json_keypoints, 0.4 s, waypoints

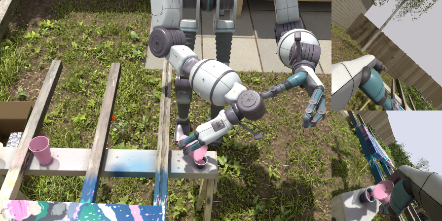R 711 -72 752, -13 -50 -86, 60 -73 33, 50, tips 22 19 153, 30 89 154, 6 89 154. L 777 175 1035, 64 -75 -17, -77 -62 -13, 119, tips 21 13 152, 30 -130 154, 6 -130 154. Camera 1498 -125 1747, -69 -4 -72, -5 100 0
{"right": {"points": [727.1, -12.4, 855.2, 690.0, -46.6, 740.7, 731.9, -98.0, 764.1], "thumb": [21.6, 18.7, 153.5], "index": [29.6, 89.5, 154.4], "middle": [5.9, 89.3, 153.8]}, "left": {"points": [700.4, 264.8, 1056.2, 723.7, 131.5, 1026.0, 830.6, 218.4, 1044.8], "thumb": [21.4, 13.5, 151.9], "index": [29.9, -129.6, 153.6], "middle": [5.8, -130.1, 154.5]}}

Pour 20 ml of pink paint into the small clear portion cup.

{"right": {"points": [727.2, -12.4, 855.8, 694.5, -52.0, 743.9, 727.6, -92.4, 762.2], "thumb": [21.5, 27.0, 152.6], "index": [29.6, 84.8, 153.7], "middle": [6.0, 86.3, 152.9]}, "left": {"points": [700.3, 264.8, 1056.3, 723.6, 131.5, 1026.1, 830.4, 218.4, 1044.9]}}
